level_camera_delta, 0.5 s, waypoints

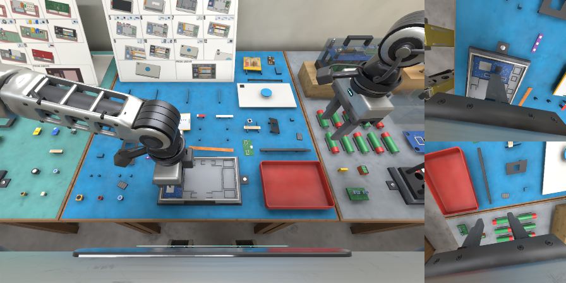R 290 363 273, -1 100 0, -5 0 100, 52. L -84 441 175, 0 100 -1, 0 1 100, 0. Base. Head 0 58. Camera 473, 0 85 53, 100 0 0

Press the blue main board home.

L484502491500500500501 B500500500 E500499
